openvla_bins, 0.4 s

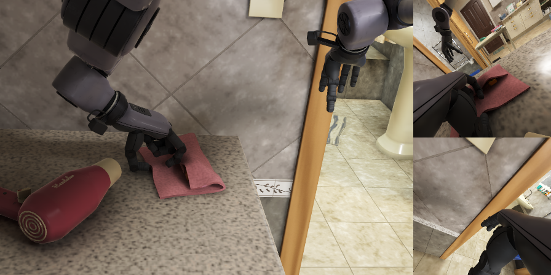R 266 -89 1129, -8 89 44, 14 -43 89, 96, tips 15 -12 123, 26 105 124, 5 106 125, -16 106 122, -40 102 103. L -93 58 992, 11 86 49, -95 24 -22, 17, tips 16 -24 108, 23 -68 110, 5 -44 74, -11 -40 66, -27 -38 60. Camera 506, 8 -89 -44

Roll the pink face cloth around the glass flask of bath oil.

128 128 128 128 128 128 255 128 128 128 128 128 128 128 128 128 128 128 128 128 128 128 129 131 130 128 125 129 45 128 128 128 128 127 127 128 128 128 128 128 128 128 128 128
